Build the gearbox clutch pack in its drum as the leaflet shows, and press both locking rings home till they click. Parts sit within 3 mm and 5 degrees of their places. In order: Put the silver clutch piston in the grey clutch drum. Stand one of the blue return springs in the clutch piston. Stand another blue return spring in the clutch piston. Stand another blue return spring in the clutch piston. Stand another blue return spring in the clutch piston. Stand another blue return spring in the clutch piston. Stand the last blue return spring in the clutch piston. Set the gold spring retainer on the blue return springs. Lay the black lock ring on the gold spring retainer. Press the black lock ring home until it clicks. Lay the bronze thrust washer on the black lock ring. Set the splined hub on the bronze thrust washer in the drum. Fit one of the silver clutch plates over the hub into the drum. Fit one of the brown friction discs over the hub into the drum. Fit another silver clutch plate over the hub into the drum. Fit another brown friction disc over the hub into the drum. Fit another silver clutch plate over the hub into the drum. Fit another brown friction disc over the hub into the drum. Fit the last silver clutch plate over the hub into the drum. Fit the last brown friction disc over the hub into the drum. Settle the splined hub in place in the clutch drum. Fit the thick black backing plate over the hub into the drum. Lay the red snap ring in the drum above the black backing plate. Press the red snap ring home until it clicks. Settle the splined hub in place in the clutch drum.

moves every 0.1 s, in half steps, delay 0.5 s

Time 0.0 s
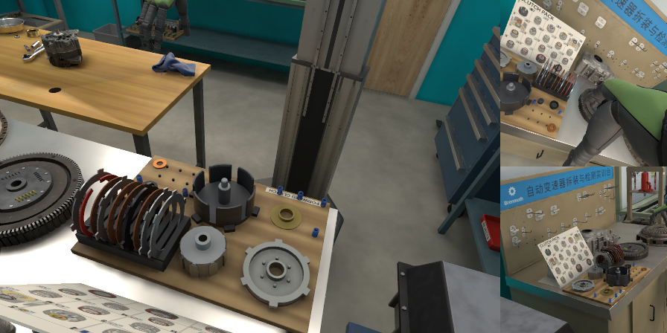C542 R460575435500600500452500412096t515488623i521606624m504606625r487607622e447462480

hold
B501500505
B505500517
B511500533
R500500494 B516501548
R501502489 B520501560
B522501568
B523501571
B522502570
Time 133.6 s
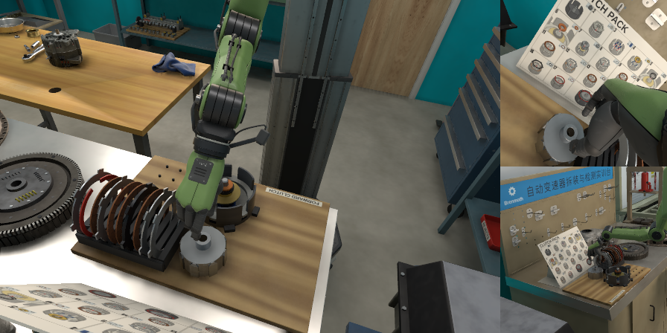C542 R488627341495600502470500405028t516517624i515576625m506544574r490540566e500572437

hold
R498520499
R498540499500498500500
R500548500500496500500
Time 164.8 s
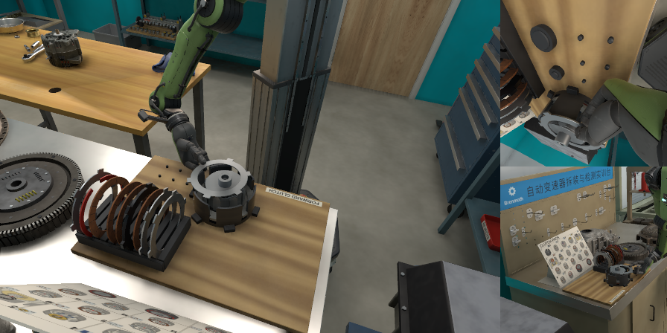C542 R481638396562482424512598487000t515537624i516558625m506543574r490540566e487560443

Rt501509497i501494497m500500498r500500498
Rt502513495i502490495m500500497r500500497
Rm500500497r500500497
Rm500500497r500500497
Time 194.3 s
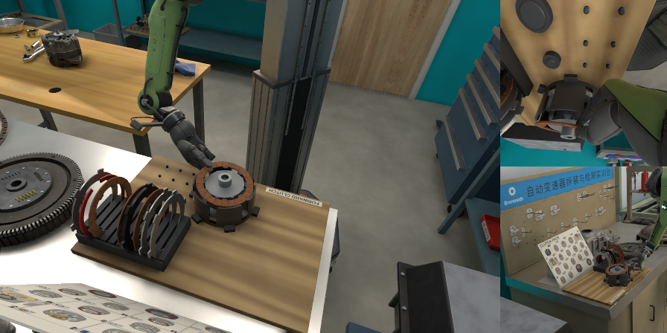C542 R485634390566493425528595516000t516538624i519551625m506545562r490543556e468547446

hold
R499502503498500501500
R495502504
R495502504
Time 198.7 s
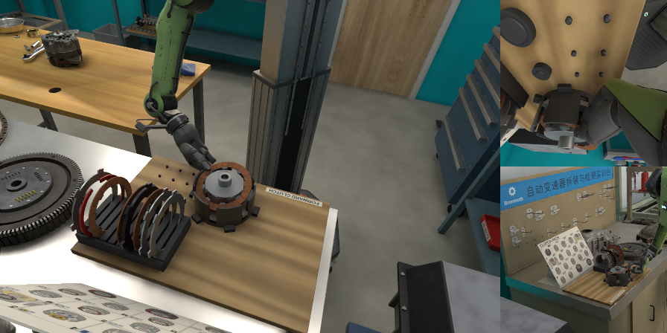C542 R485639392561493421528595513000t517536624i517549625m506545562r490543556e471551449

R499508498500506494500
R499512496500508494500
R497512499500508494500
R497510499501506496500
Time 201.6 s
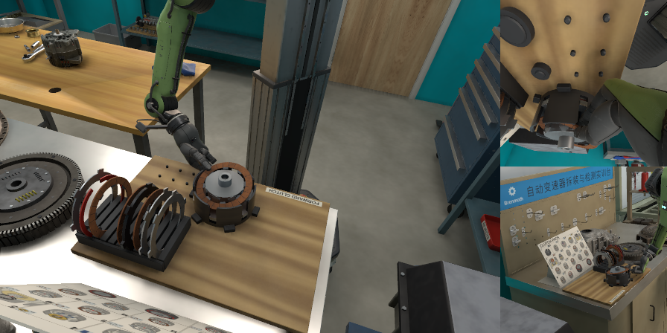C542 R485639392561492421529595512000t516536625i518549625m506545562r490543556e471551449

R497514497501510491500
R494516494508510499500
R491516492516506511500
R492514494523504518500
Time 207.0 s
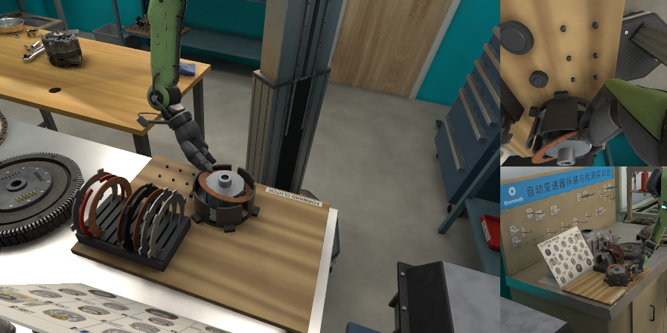C542 R484641392559514420517594529000t510535624i517546624m506544566r490542559e465542448

R482498515494492506500t503495500i497517498m500499506r500498506
R478498522495494504500t503500500i498513498m500498505r500498506
R476488523494490502500t502503500i499504500m500499504r500499505
R477472518494484500500i500498501m500500503
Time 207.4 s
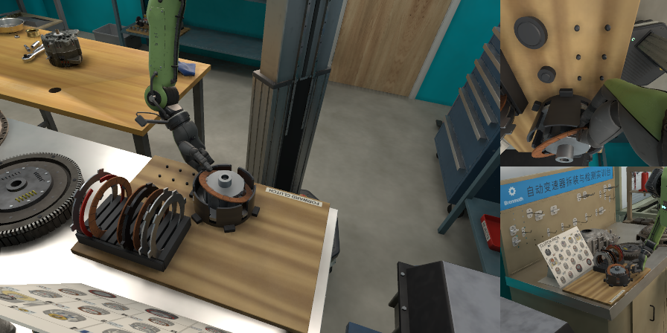C542 R484640391565511425510597523001t511532624i517551625m506545565r490543558e465542447

R479456513493474498500t501501500
R484444508491468499500m500501502r500500501
R489442506491468497500
R494448506494474496500
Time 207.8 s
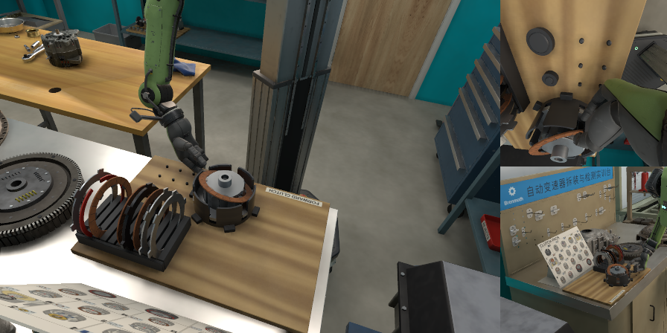C542 R480639395569510428505598519012t513528624i515567624m506543571r490541564e465542447

R497470505497484497500m500500501
hold
R500498500
hold
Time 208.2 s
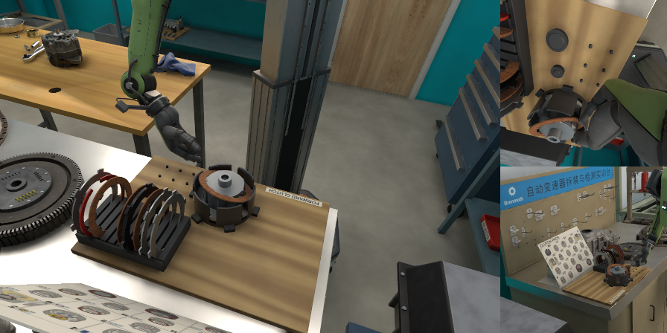C542 R476629398582506442502599514009t514529624i515564625m506543573r490540566e461536444

Ri500501500
Rt515506500i500511501m500499504r500500501
Rt539523492i500537498m498509530r500499516
Rt549541477i504560486m496551551r497525548
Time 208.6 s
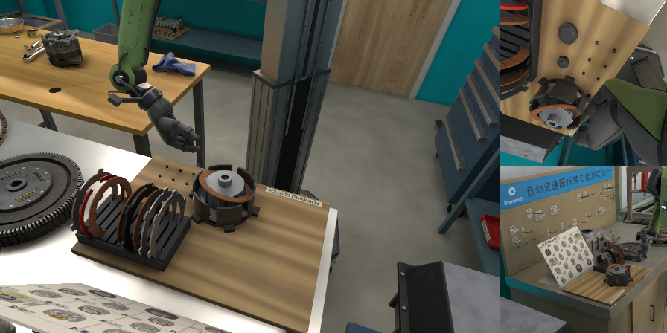C542 R476624399587504451503599512009t515529624i515564625m506543574r490540566e459531441

Rt536554462i510562474m497595532r493577547
Rt504555456i509537479m500594500r493598517
Ri507516488r496575488
Rt490514489i503506494
Rt500498502i498493507m500501500r500510492
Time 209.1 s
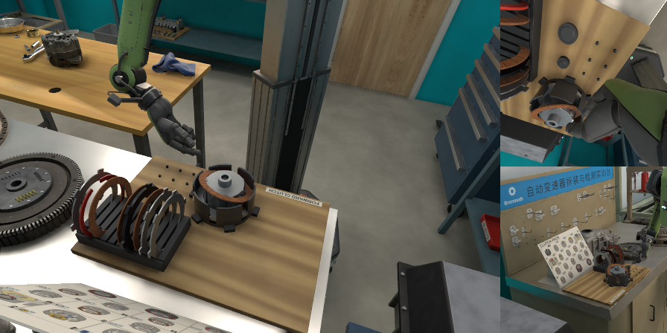C542 R476624399587504451503599512010t542541622i515588626m506545594r490539576e459531441

Rt498486510i492463523m499465517r501481511
Rt488473513i491428526m500415505r504430513
Rt475461507i495424514m502406469r506404480
Rt468457495i500446501m503437452r506427453
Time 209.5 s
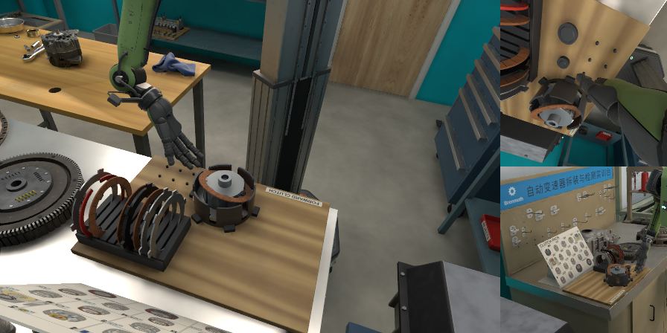C542 R476624399587504450503599512026t560601576i525638602m504645609r483636606e459531441

Rt477471493r503470453
Rt486482496m501497488
Rt493495497i500497499m500499494r500500492
R500500500502502499500t497498498i500497499m500500496r500500497
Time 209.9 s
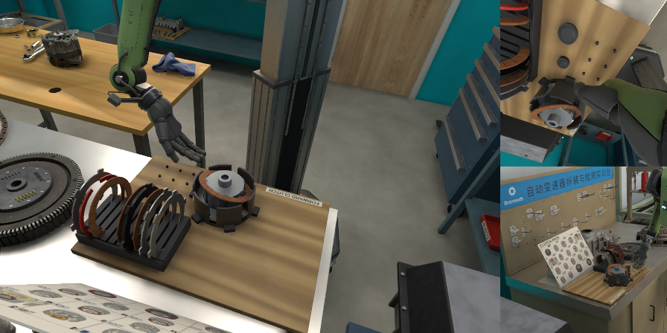C542 R476624399587504450503599512000t551583589i516588628m503583623r485592620e459531441

R502502493510512492500i500498499r500500498
R504506486522524484500t499499498
R504506482535532478500
R506506481543534477500
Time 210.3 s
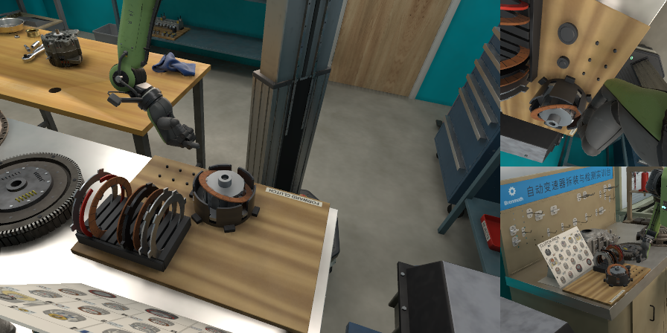C542 R476624399587504450503599512000t523546583i517551626m506544578r490540569e459531441

R508504480547534476500i500502501
R508502480549534477500i500502501
R508502480549532477500
R506502481549532477500
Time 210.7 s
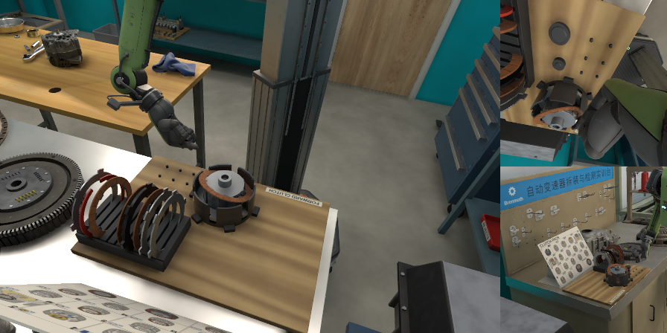C542 R476625396581503441513597522000t521544581i518546624m506544574r490540566e460532441

R506502481549532477500
R508500480548530480500
R508500480549530482500
R507500483549530482500
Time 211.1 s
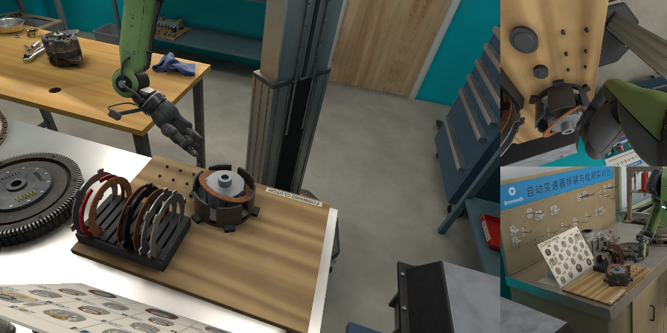C542 R477626392565514425537580547000t521544580i518547624m506544574r490540566e459532438

R509498482551530481500
R508496480549530482500
R508496480549530482500
R508496480549532482500
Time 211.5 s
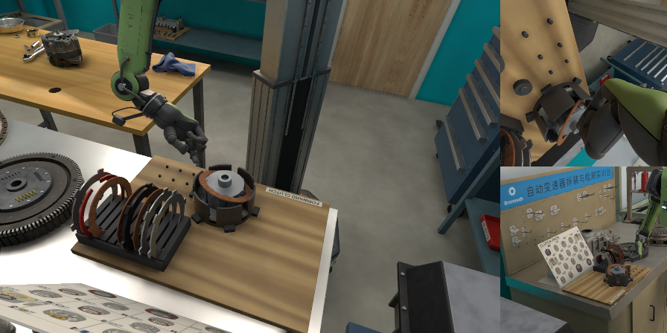C542 R478627387551533420560552560000t521544580i518548624m506544574r490540566e459530434

R508496480549532484500
R508496480547532484500
R508494480547532484500
R508492480547532484500
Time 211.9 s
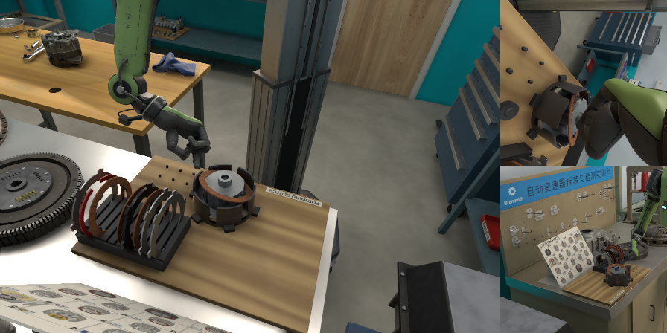C542 R479627383539555426579521558000t521544580i518548624m506544574r490540566e459528429

R510492480547534484500
R509492478548534486500
R508492478548534486500
R508492480548536486500
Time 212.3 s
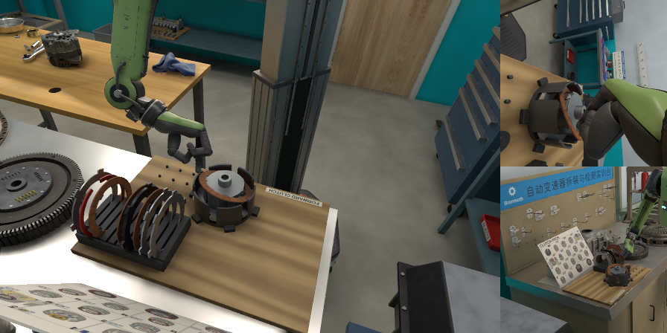C542 R480627380532575441591492540000t521544580i518548624m506544574r490540566e459528425

R508492480548538486500
R508490480546536487500
R507490483540532489500
R506492485533526491500
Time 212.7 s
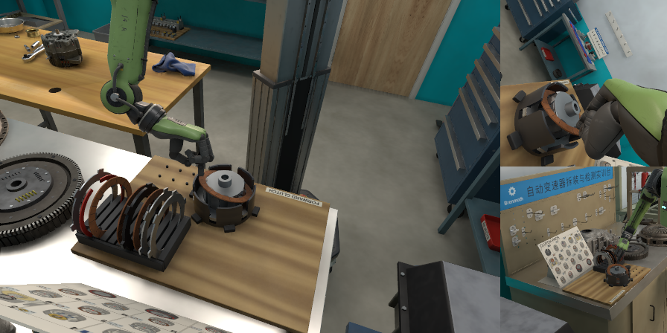C542 R482626376529588463596473510000t521544580i518548624m506544574r490540566e460528421

R504496492519516494500
R502498499508506497500
R501500502
hold
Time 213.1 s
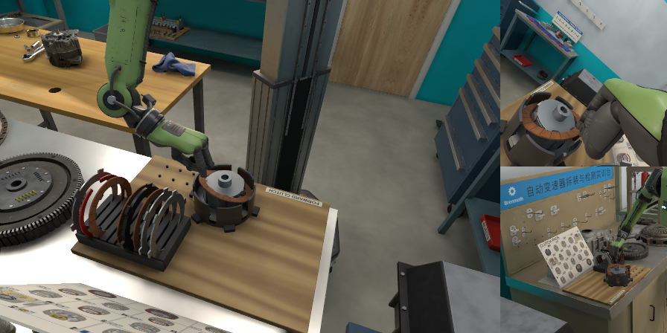C542 R484624373531594487591466474000t521544580i518548624m506544574r490540566e461528418

B500500501
B500500504
B500500508
B500500507
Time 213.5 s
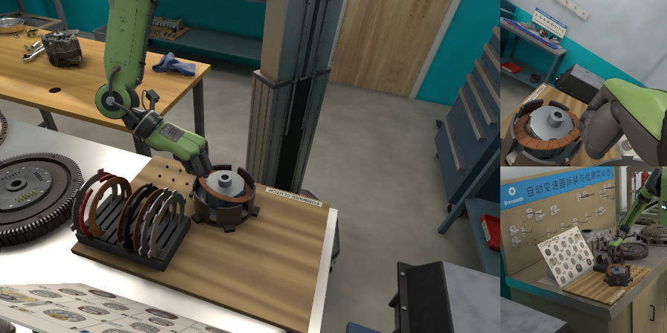C542 R484624372534594496586467462000t521544580i518548624m506544574r490540566e462528416

hold
hold
hold
R501512502500508500500
R503526503500516500500
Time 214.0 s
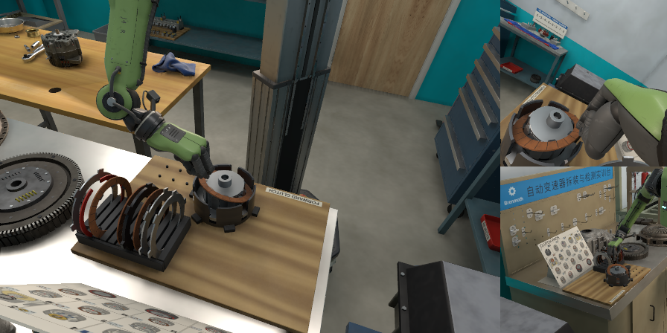C542 R485624371534594496587467463000t521544580i518548624m506544574r490540566e462528415

R503528503500518500500
R503522501500514500500
R500518500500510500500
R499514498498508501500
